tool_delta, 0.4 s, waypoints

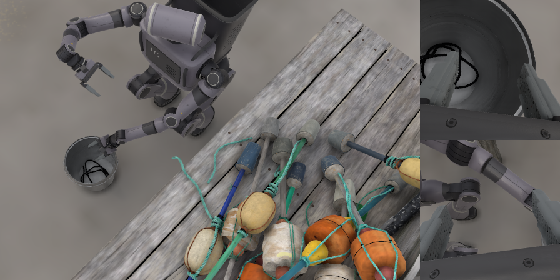R -289 1659 956, 71 63 -31, -53 19 -82, 94. L -375 2111 808, -71 69 -15, -50 -34 80, 70. Camera 2450, 10 91 39, 99 -11 0

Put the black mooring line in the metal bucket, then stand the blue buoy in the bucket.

R580479433 L568536427500500500500
